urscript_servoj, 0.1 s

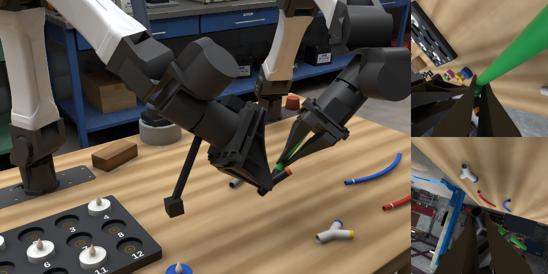R joints 28 2 125 4 61 -56, 412 -55 92, 35 74 -57, -89 8 -45, 13. L joints 27 30 79 55 46 -18, 385 15 98, -14 -71 -69, 72 40 -56, 8. Camera 795 -439 421, -74 53 -42, 58 81 0
servoj([0.4883, 0.0321, 2.1872, 0.0668, 1.0618, -0.9793]) # right
rq_move(211) # right
servoj([0.4658, 0.5297, 1.3820, 0.9631, 0.8031, -0.3056]) # left
rq_move(226) # left

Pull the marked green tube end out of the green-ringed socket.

servoj([0.4872, 0.0321, 2.1871, 0.0692, 1.0468, -0.9874]) # right
rq_move(245) # right
servoj([0.4646, 0.5131, 1.4085, 0.9449, 0.8021, -0.3034]) # left
rq_move(255) # left
